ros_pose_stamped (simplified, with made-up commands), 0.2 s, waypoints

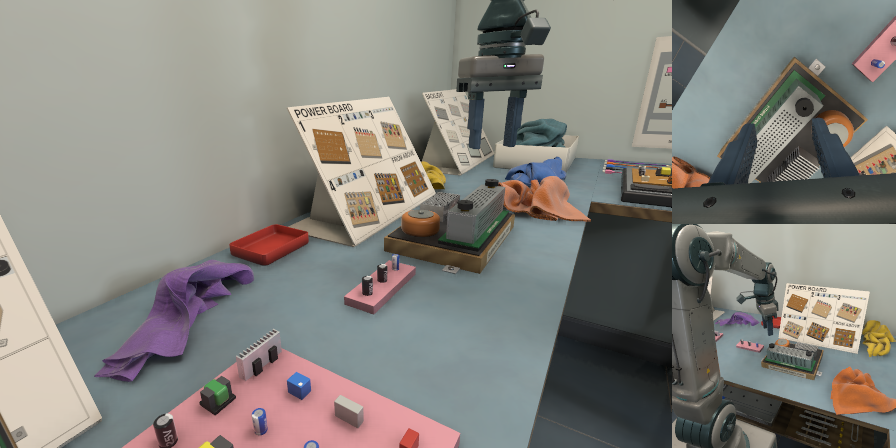R 464 24 1013, 0 0 -100, 72 69 0, 48. Base. Camera 309 660 1105, 56 -76 -35, -81 -58 -4
pose: {position: {x: 0.4638, y: 0.0242, z: 1.0127}, orientation: {x: -0.391, y: -0.921, z: -0.001, w: 0.001}}
gripper: {position: 0.0481}
base: {forward: 0.0000, left: 0.0000, turn_left: 0.000}

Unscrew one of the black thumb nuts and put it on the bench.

pose: {position: {x: 0.4680, y: 0.0008, z: 1.0127}, orientation: {x: -0.581, y: -0.814, z: -0.001, w: 0.000}}
